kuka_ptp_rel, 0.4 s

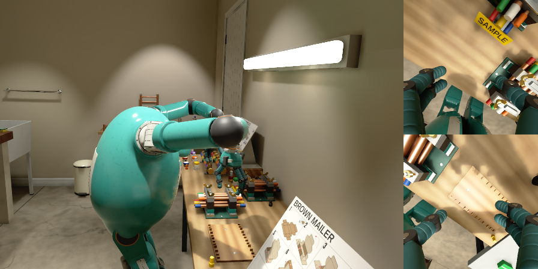R joints 90 87 -73 139 100 -82 126, 304 -244 186, 0 0 -100, 59 -81 0, 74, tips 0 -46 145, 12 45 147, -12 45 146. L joints 94 62 -73 125 -83 86 17, 358 135 183, 0 0 -100, 41 -91 0, 76, tips 0 47 145, 12 -45 147, -12 -45 146. Torso joints 476. Base. Camera -98 -1307 607, 25 95 -19, 97 -25 3

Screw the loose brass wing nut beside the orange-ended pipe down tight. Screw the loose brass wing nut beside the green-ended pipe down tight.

END
